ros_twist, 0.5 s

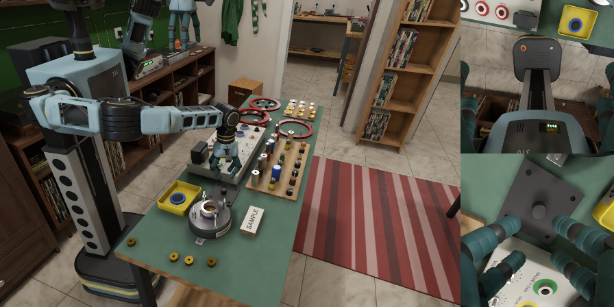R 558 -87 103, 0 -1 -100, -94 -33 0, 25, tips 19 -21 130, 19 20 130, -19 20 130, -19 -19 130. L 412 1 510, 0 0 -100, 0 -100 0, 112, tips 19 66 131, 19 -66 131, -19 -66 131, -19 66 131. Base. Camera 702 -811 680, -14 82 -56, 98 19 3

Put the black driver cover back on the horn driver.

right_twist: {linear: {x: 0.001, y: 0.013, z: -0.055}, angular: {x: -0.01, y: 0.00, z: -0.62}}
right_gripper: {position: 0.030}
right_thumb: {thumb_x: 0.000, thumb_y: 0.000, thumb_z: 0.000}
right_index: {index_x: 0.000, index_y: 0.000, index_z: 0.000}
right_middle: {middle_x: 0.000, middle_y: 0.000, middle_z: 0.000}
right_ring: {ring_x: 0.000, ring_y: 0.000, ring_z: 0.000}
left_twist: {linear: {x: 0.000, y: 0.001, z: 0.000}, angular: {x: 0.00, y: 0.00, z: 0.00}}
left_gripper: {position: 0.112}
left_thumb: {thumb_x: 0.000, thumb_y: 0.000, thumb_z: 0.000}
left_index: {index_x: 0.000, index_y: 0.000, index_z: 0.000}
left_middle: {middle_x: 0.000, middle_y: 0.000, middle_z: 0.000}
left_ring: {ring_x: 0.000, ring_y: 0.000, ring_z: 0.000}
cmd_vel: {linear: {x: 0.000, y: 0.000}, angular: {z: 0.000}}
